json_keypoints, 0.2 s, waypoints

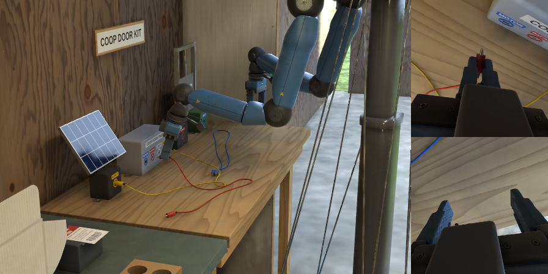R 489 -272 122, 0 0 -100, 0 -100 0, 94. L 518 366 83, 27 14 -95, 44 -90 -1, 12. Base. Camera -685 2079 732, 50 -82 -27, -86 -52 -1
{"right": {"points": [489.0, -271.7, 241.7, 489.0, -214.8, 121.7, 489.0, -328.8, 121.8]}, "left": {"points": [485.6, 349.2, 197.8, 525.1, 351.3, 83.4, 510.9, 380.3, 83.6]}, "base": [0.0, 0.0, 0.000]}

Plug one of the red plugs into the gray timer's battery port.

{"right": {"points": [488.8, -271.8, 241.8, 488.8, -214.8, 121.8, 488.8, -328.8, 121.8]}, "left": {"points": [498.4, 330.9, 195.5, 536.1, 335.1, 81.2, 528.6, 353.7, 81.1]}, "base": [-0.1, -0.1, 0.000]}
